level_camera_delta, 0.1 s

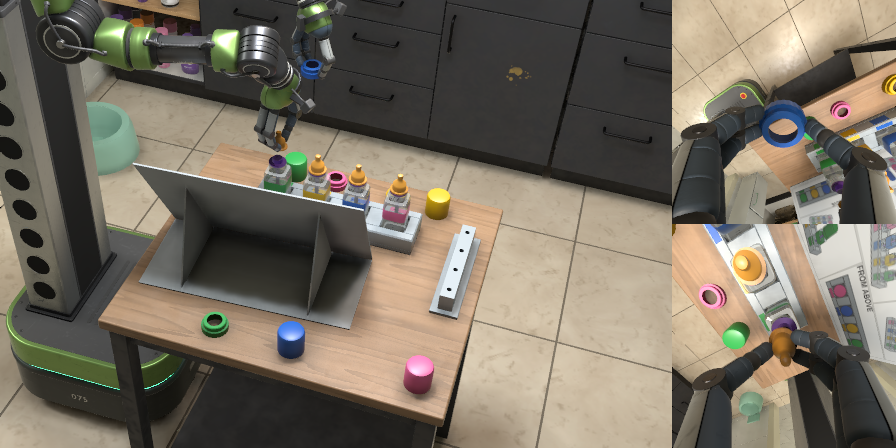R -66 1121 1469, -4 100 -5, -62 -7 -78, 17, tips 0 -19 144, 12 15 146, -12 15 146. L -1 1098 1703, 0 100 0, 61 0 -79, 41, tips 0 30 145, 12 -28 146, -12 -29 146. Base. Camera 1299, 3 68 74, 100 -4 0

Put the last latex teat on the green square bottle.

R500507499500500501485t500506498i500495498m500495498 L500500500500500500485t500476492i500520494m500520494 B500500500
